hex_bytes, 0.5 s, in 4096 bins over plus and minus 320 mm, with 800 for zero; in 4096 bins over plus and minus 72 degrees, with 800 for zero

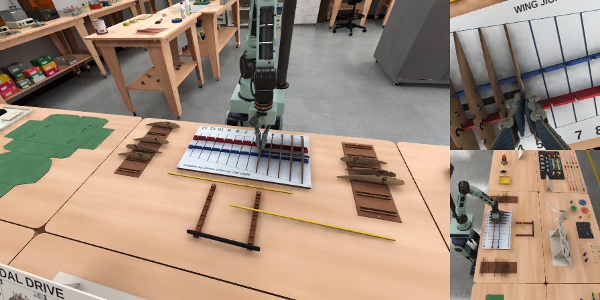R 108 574 642, 0 100 1, -97 0 26, 3. Base. Camera 611, -5 68 73, 100 7 0

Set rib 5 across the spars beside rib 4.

8008007DB800800800DCB800800800
